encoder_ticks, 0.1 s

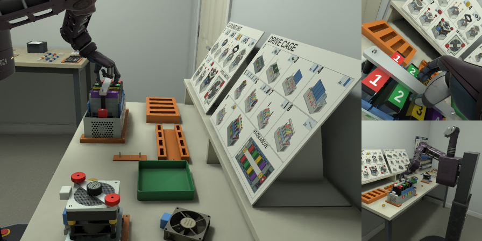R joints 113 -7 -113 115 66 -80 127, 396 129 164, 5 -1 -100, 100 -1 5, 35, tips 13 16 105, 20 63 106, 6 63 105, -8 34 54, -19 34 49. Torso joints 650. Base. Camera 531 -954 458, 12 92 -37, 99 -10 6
3332,1968,765,3352,2803,1137,3498,35,13,16,105,20,63,106,6,63,105,-8,34,54,-19,34,49,650,0,0,2048

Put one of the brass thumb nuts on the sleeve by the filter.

3339,1971,773,3351,2812,1136,3490,35,13,16,105,20,64,106,6,64,105,-8,34,56,-18,33,49,650,0,0,2048
